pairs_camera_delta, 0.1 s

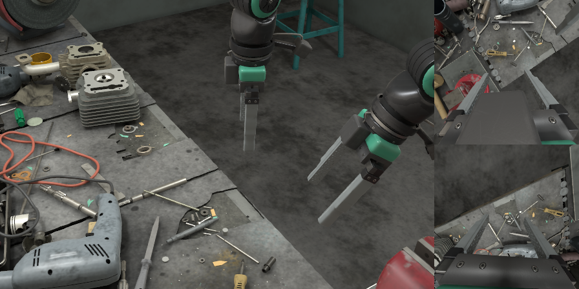R 52 -27 923, -1 80 60, 3 60 -80, 80. L 155 76 784, -49 71 51, -3 -60 80, 80. Base. Camera 721, 1 -80 -60

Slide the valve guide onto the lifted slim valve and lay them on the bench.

R: position x=-1 y=+0 z=+0 rotation rx=-0.1 ry=+0.0 rz=+0.0 | L: position x=+0 y=+0 z=+0 rotation rx=-0.1 ry=+0.0 rz=+0.0 | base forward=+39 left=-32 turn_left=+7.3
